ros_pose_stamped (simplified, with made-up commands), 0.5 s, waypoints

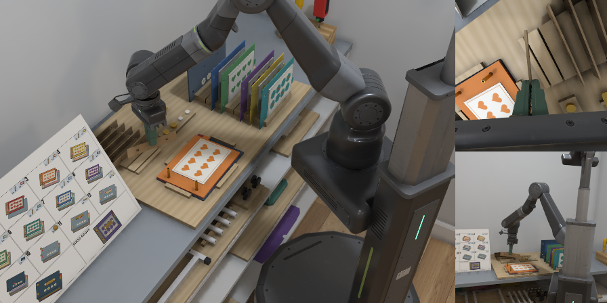R 345 467 896, -8 4 -100, 99 8 -8, 2. Base. Camera -764 841 1961, 63 -35 -69, -49 -87 -1
pose: {position: {x: 0.3452, y: 0.4673, z: 0.8960}, orientation: {x: -0.676, y: -0.735, z: 0.012, w: 0.043}}
gripper: {position: 0.0018}
base: {forward: 0.0000, left: 0.0000, turn_left: 0.000}

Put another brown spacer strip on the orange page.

pose: {position: {x: 0.3001, y: 0.4333, z: 0.8982}, orientation: {x: -0.848, y: -0.520, z: 0.028, w: 0.096}}
gripper: {position: 0.0001}
base: {forward: 0.0000, left: 0.0001, turn_left: 0.000}
